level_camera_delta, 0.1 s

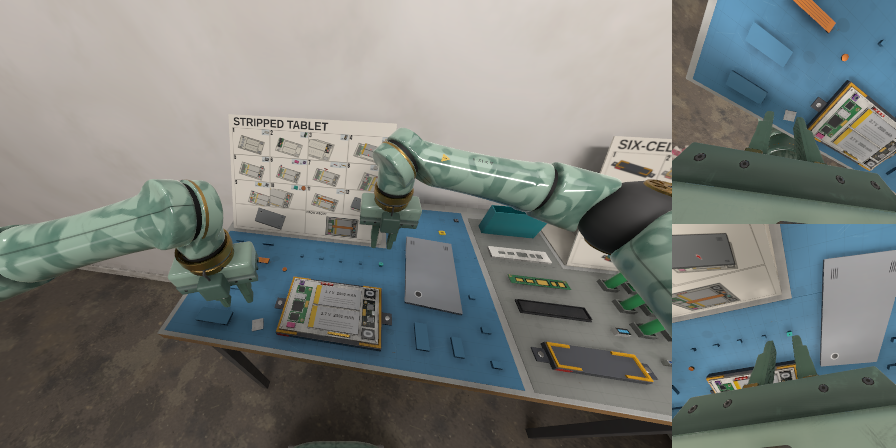R 104 390 331, 0 100 0, 99 0 -12, 24. L -181 386 196, 0 100 0, 98 0 21, 29. Base. Head 0 45. Camera 1290, 0 71 71, 100 0 0

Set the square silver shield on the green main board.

R558504530500499499500 L517530485500500500500 B500500500 E499500
